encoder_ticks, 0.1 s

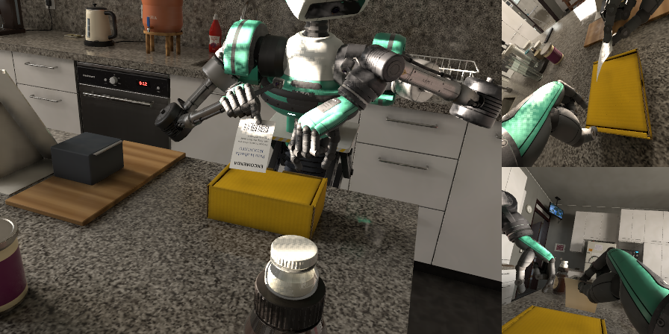R joints 33 37 -42 138 161 46 -98, 493 -4 187, 69 59 -42, 59 -11 80, 0, tips 15 43 123, 17 53 125, 7 45 63, -10 42 56, -22 42 51. L joints 93 49 -68 95 95 -72 -12, 551 132 142, 0 1 -100, -55 84 1, 24, tips 15 -20 124, 15 -73 125, 7 -44 75, -10 -40 66, -21 -39 59. Torso joints 228. Base. Camera 1342 289 474, -86 -31 -40, -36 93 5
2421,2474,1572,3614,3877,2572,935,0,15,43,123,17,53,125,7,45,63,-10,42,56,-22,42,51,3107,2609,1271,3127,3132,1229,1909,24,15,-20,124,15,-73,125,7,-44,75,-10,-40,66,-21,-39,59,228,0,0,2048

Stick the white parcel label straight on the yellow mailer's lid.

2430,2409,1522,3592,3826,2597,927,0,17,50,121,19,42,121,7,45,63,-10,43,55,-21,41,52,3108,2608,1271,3127,3132,1229,1909,23,15,-20,124,15,-73,125,6,-44,75,-9,-40,66,-21,-39,59,228,0,0,2048
